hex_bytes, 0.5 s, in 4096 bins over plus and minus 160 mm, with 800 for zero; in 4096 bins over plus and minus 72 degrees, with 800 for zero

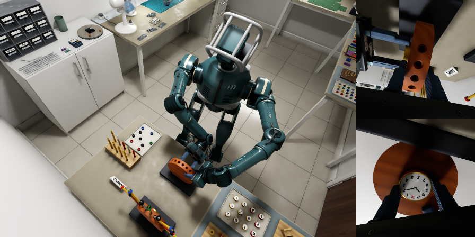R 99 947 380, -60 -1 -80, 71 46 -53, 55. L 113 899 332, -53 76 37, -59 -2 -81, 32. Base. Camera 1036, 5 81 58, 100 -7 0

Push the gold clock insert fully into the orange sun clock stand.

803800766800800800AB57FB85F800800800800E49800800800
